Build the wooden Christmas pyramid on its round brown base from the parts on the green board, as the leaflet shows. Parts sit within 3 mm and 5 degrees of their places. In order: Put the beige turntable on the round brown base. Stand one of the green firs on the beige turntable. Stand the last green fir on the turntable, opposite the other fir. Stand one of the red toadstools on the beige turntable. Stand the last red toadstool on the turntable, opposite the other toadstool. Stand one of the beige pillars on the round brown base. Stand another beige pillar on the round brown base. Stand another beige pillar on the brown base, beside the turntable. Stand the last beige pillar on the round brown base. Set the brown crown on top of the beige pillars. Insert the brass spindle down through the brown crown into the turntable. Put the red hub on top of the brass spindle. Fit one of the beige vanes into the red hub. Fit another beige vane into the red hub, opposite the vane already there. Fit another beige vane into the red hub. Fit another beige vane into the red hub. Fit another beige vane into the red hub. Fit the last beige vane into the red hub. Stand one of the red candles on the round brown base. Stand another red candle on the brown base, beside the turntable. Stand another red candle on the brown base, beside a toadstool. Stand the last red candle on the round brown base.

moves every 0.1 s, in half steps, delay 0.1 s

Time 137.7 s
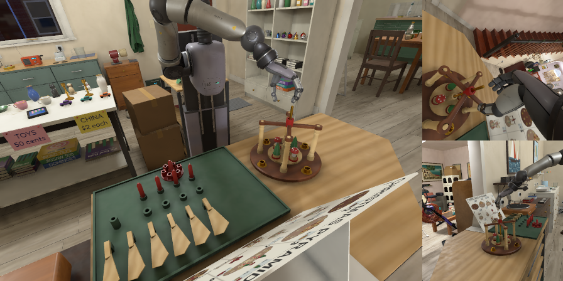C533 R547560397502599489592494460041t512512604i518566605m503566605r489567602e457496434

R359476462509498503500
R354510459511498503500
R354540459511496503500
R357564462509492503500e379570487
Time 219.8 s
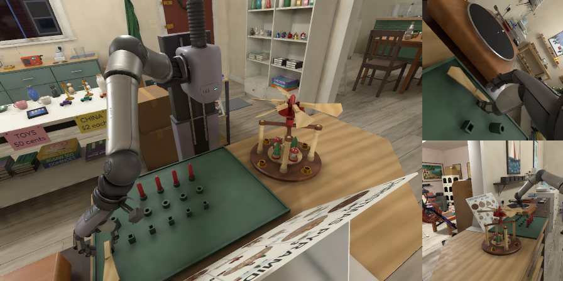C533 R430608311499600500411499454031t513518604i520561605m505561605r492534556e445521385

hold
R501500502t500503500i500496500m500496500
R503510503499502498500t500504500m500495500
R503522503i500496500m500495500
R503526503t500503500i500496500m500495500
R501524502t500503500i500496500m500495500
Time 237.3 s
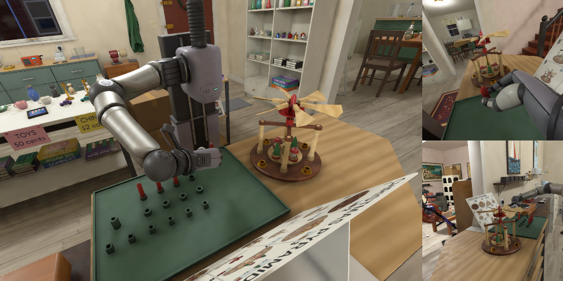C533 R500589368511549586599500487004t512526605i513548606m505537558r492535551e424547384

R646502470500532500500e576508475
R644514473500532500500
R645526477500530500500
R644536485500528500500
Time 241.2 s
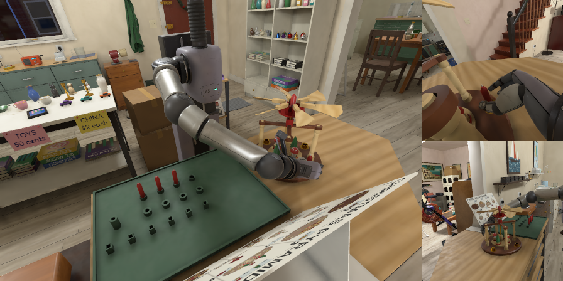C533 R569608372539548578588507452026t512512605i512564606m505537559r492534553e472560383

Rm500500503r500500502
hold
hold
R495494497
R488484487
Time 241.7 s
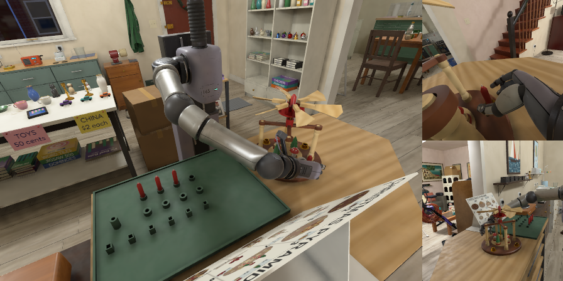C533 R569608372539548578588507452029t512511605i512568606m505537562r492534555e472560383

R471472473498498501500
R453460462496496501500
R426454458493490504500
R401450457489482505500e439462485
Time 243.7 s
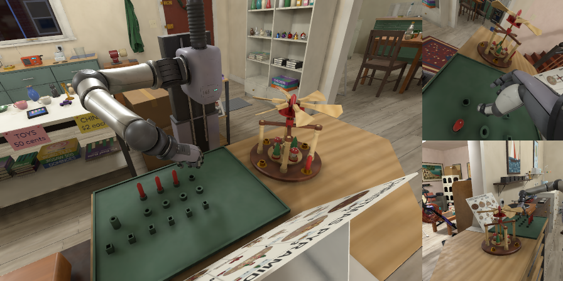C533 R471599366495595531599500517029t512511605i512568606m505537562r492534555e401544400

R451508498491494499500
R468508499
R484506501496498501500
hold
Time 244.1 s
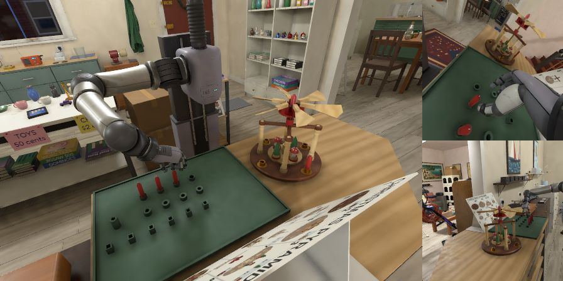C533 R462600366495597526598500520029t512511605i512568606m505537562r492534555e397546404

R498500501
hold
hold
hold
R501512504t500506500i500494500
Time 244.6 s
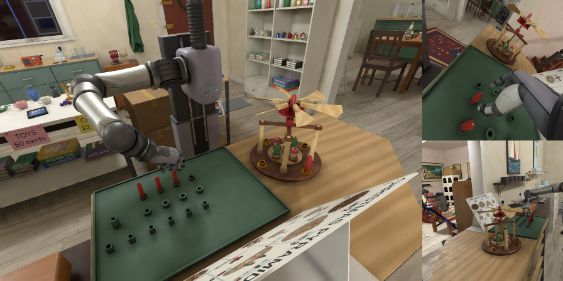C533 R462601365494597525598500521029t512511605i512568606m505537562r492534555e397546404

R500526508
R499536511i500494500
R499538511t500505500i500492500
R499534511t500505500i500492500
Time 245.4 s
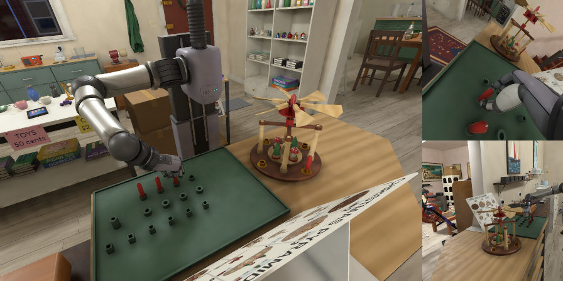C533 R461610368494597525598501521010t512522605i513552606m505537562r492534555e397548404

Rt500506500i501492499
Rt500504500i501496499
Rt500506498i501492497m500500499
Rt501506498m500500497r500500498
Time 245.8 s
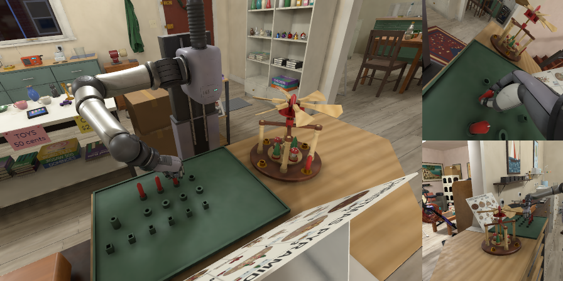C533 R461610368494597525598501521005t512524605i513548606m505537562r492534555e397548404

Ri501493498
Rm500500497r500500498
R502496501i501494498m500500498r500500498
R501484502
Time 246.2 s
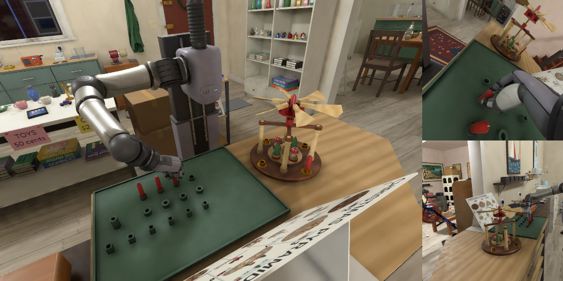C533 R461610368494597525598500521005t513525605i513547606m505537559r492534553e397548404

R502470501
R505452503
R513440500
R537432499502500499500
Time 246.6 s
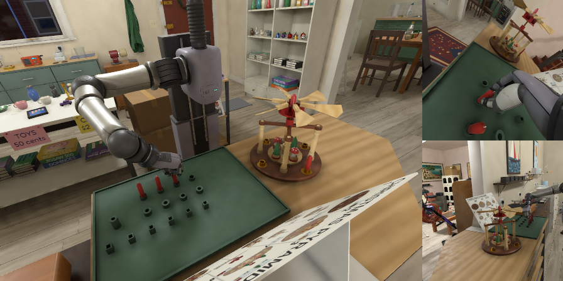C533 R462605368494597525598500521005t513525605i513547606m505537558r492534552e396547405

R569426500
R606430503e546464452
R633442510500500500500
R648466520
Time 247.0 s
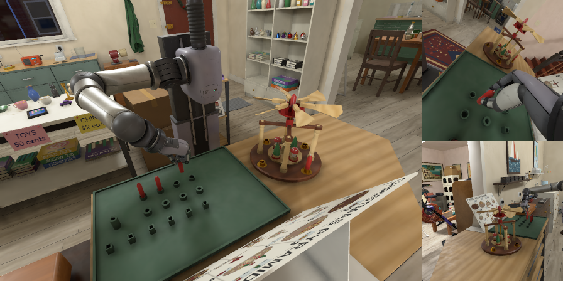C533 R474593368494597525598500521005t513525605i513547606m505537558r492534552e403541398

R654486526
R655504530
R656516532
R652528537
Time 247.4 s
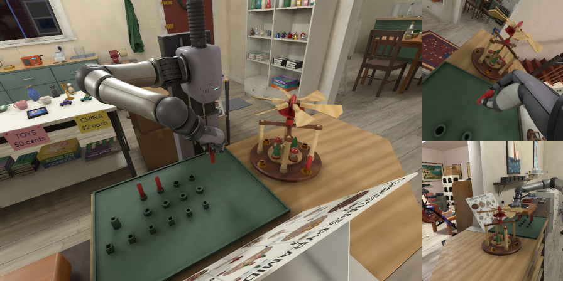C533 R500590372494596526598501521005t513525605i513547606m505537558r492534552e420535388

R645536544499502498500e613496459
R627542547e603506469
R606544547e590508479
R577538541e571508487
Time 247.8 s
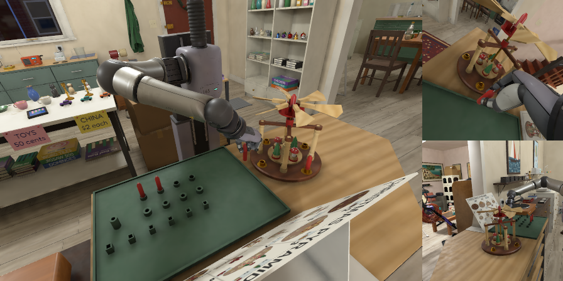C533 R525596379494596526598500521005t513525605i513547606m505537558r492534552e439534381

R556530533e552506492
R537520524e532510494
R524514518e522504497
Re512502498
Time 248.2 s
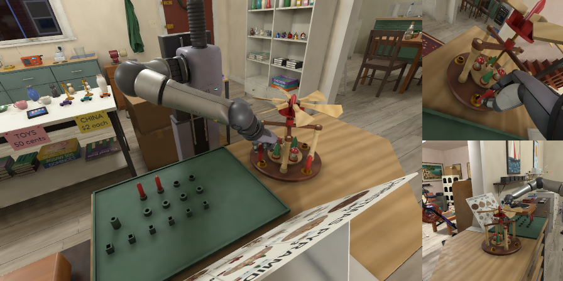C533 R534602384495596526598500520005t513525605i513547606m505537558r492534552e446536380

hold
hold
R501500502
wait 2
R506502505499500504500
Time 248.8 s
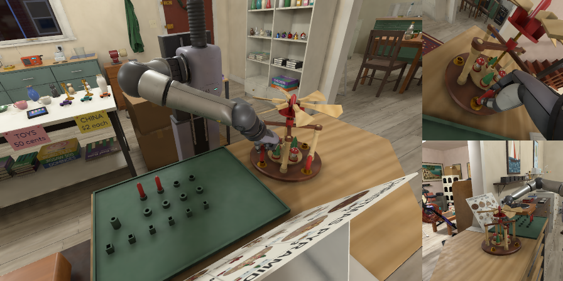C533 R535602385495597526598500520005t513525605i513547606m505537558r492534552e447536380

R508504506496500507500
R507508504496500507500
R505508503
R502512501
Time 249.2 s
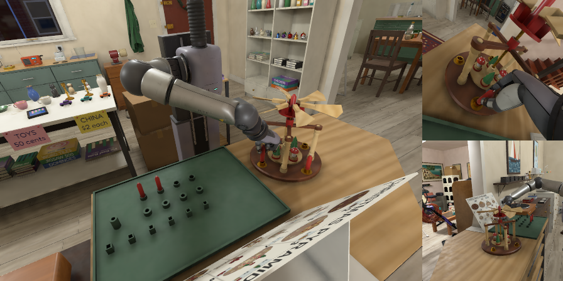C533 R536603385492597524598503520005t513525605i513547606m505537558r492534552e450535380

R501514502
R501516502
R501514502
R501512502
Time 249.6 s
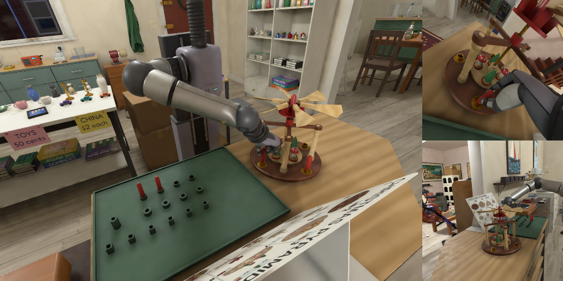C533 R536606385491597524598504520005t513525605i513547606m505537558r492534552e450536380

hold
R501504502
hold
hold
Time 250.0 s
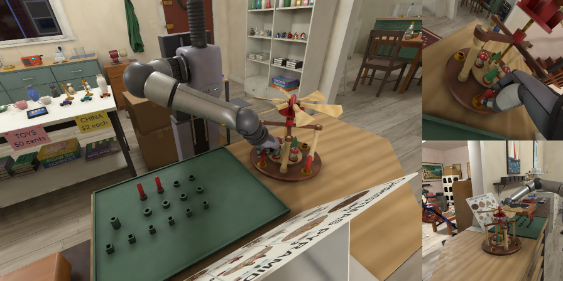C533 R536607385491597524598504520005t513524605i513547606m505537558r492534552e451536380

Rt501505499i501496499m500500499r500500499
Rt500502500i500499500
Rt500499500i500501500m500500501r500500501
Rt500498500i500502500m500500501r500500501
Rt500496500i500503500
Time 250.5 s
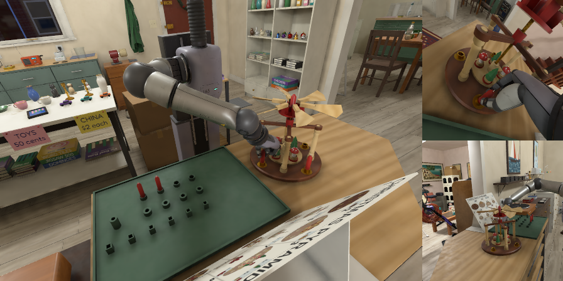C533 R536607385491597524598504520006t513523605i513548606m505537558r492534552e451536380

Rt500496500i499504500
R501498504t500490499i499514499m500500502r500500501
Rt500487499i499518499r500500502
Rt500491499r500500503
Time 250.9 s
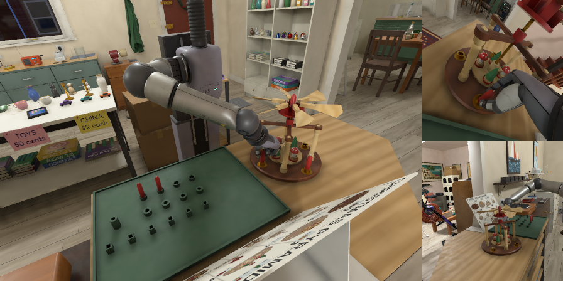C533 R536608385491597524598504520017t513517605i513556606m506537560r492534553e451536380

Rt500496500m500500502
hold
hold
R500496500t500501500
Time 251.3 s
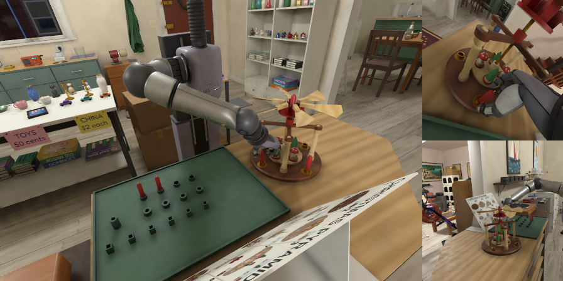C533 R536607385491597524598504520030t513510604i512568605m506537562r492534555e451536380

R496488487
R489478472
R476468457498494499500
R457464448496484499500
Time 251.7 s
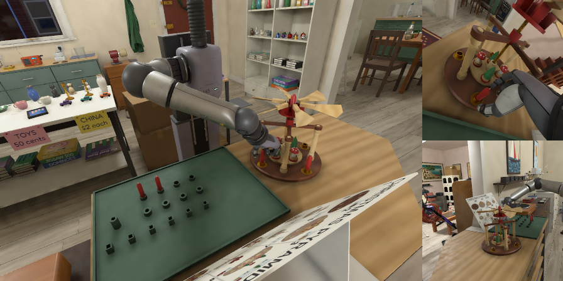C533 R535605381491597524598504521029t513511604i512568605m505537562r492534555e449536380

R427466447491470497500
R401472449486458496500e431510506
R381482459483448493500e419516510
R373490468483440491500
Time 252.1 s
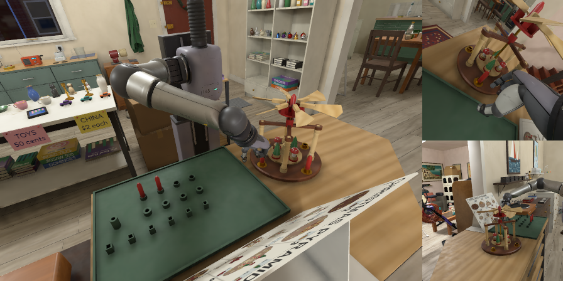C533 R519600372490598515591503541029t513511604i512568605m505537562r492534555e438537381

R370496477483436486500
R369498483483434484500
R369496488484432482500
R369492490484432482500
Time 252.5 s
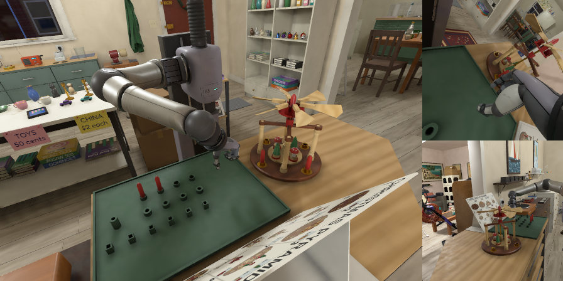C533 R497599367497600501569501573029t513511604i512568605m506537562r492534555e423540385

R367492490485434479500
R365494491487436479500
R361498490491438478500
R360502488493442477500
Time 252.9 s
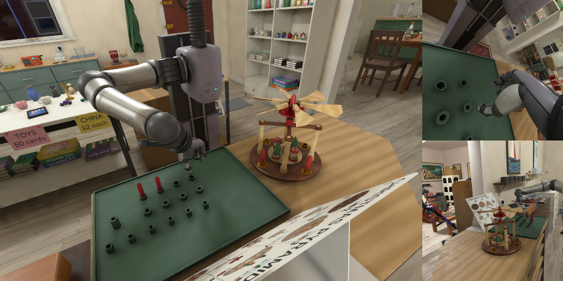C533 R473598365511599494536501593029t513511604i512568605m506537562r492534555e409542393

R369506488496450480500
R381508488499460484500
R407508491499470490500
R431506494500480494500
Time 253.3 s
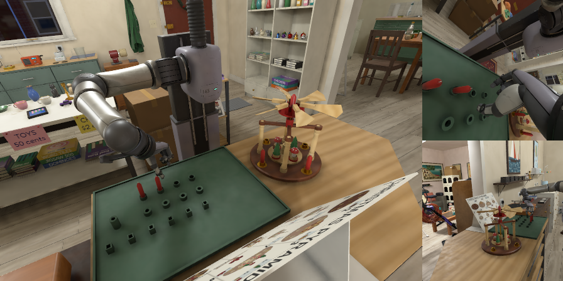C533 R453599363524597497511500599029t513511604i512568605m506537562r492534555e401545400

R457506496499488496500
R474506497499494498500
R487504500500496500500
hold
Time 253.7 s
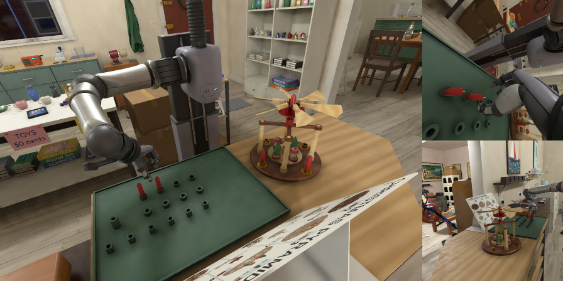C533 R446600362526597498505500600029t513511604i512568605m505537562r492534555e400546401

hold
hold
R504512501t500504500i500496500
R508526500t500505500i500495500
R511538501i500495500
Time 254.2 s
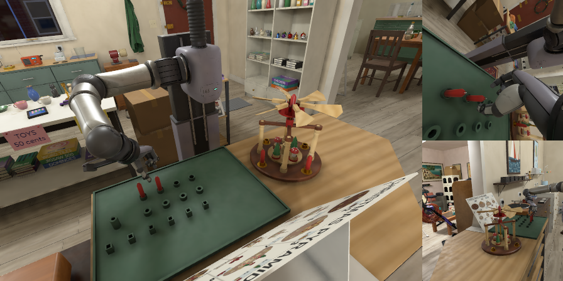C533 R446602362526597499505500600027t513512604i512566605m506537562r492534555e400546401

R513538500t500504500i500495500
R511534501t500504500i500495500
R509528501t500504500i500495500
R506518500t500504500i500495500e503510495
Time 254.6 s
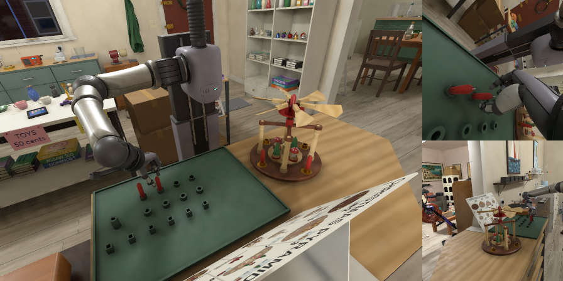C533 R448608362526597499505500600019t513517604i512560605m506537562r492534555e402547399

R504510501t500504500i500495500
Rt500504500i500495500
R502502501t500504500i501495500
Rt500504500i501495500
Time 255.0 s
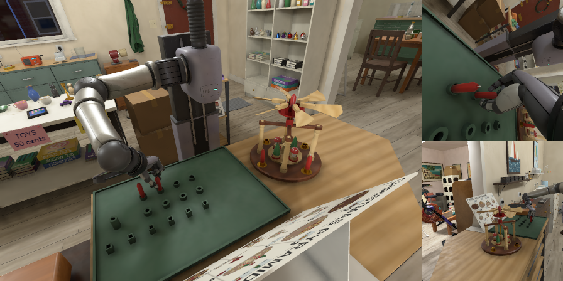C533 R449610362526597499505500600011t513522604i513555605m506537561r492534555e402548399

R502500501t500504500i501495500
Rt500504500i500495500
Rt500504500i500495500
Rt500505500i499500500
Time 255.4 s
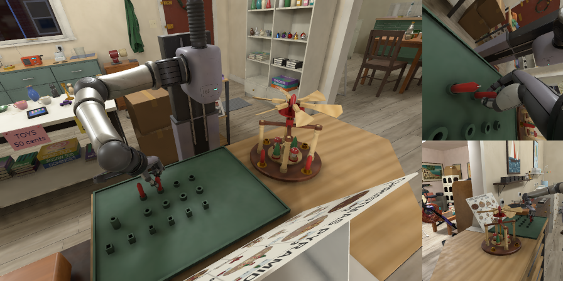C533 R449610362526597499505500600005t513526605i513550606m506537561r492534555e402548399

R502498501t500503499i501496499
R502486501t500504499i501494498m500500499r500500498
R502470501t500505498i501492498m500500498
R505460503500502500500m500500497r500500498
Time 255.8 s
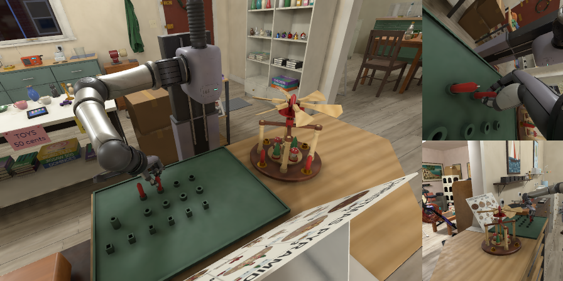C533 R449608362526597499505500600004t513526605i513549606m506537561r492534554e402547399

R511456503500504500500r500500498
R528452508500510500500m500500498r500500498
R548446513500520500500
R571434520500532500500
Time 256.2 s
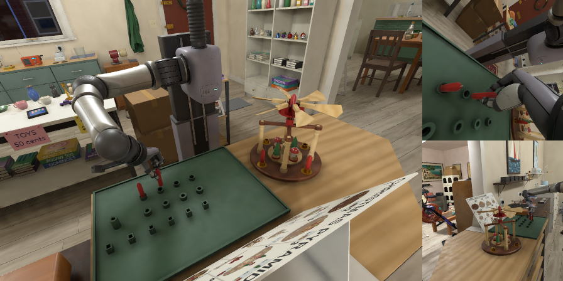C533 R453600363526597497510500599004t513526604i513548606m506537558r492534552e401546400

R587424526500542500500
R600416532500550500500
R603414536499556498500
R602414540501560498500
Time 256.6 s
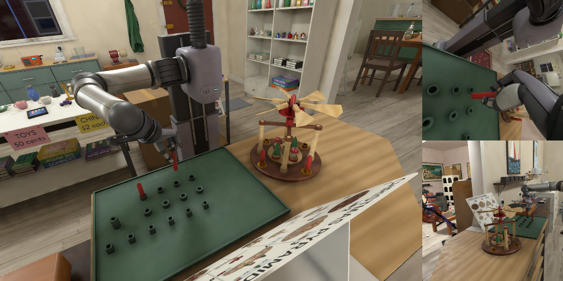C533 R469587367523597490538501593004t513526604i513548606m506537558r492534551e401544401

R601416542501564498500
R600418547501564498500
R601422549499566498500
R599424551499566498500
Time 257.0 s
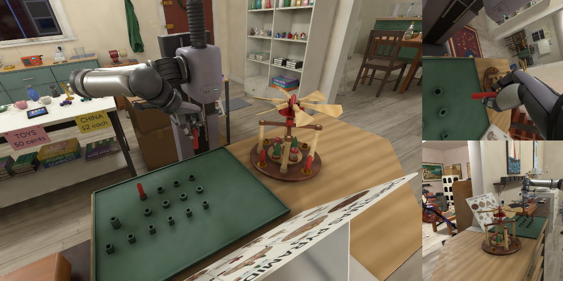C533 R486572375518597482570500572004t513526604i513548606m506537558r492534551e401540401

R599426556499566498500e524464484
R598426562499566498500e535454479
R598430566499564498500
R598434575499562498500
